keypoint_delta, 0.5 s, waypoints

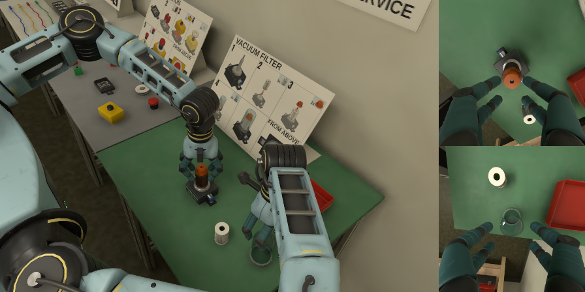R 120 631 375, 0 100 0, 69 0 72, 58, tips 19 -37 131, 19 37 131, -19 37 131, -19 -37 131. L -32 651 555, 0 100 1, 100 0 1, 33, tips 18 25 131, 19 -25 131, -19 -24 131, -19 25 131. Base. Camera 762, 2 71 71, 100 -2 0

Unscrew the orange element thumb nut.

R500500500497500497503500504t500500500m500500500 L481500514460501451542501547t500500500i500500500m500500500r500500500 B500500500
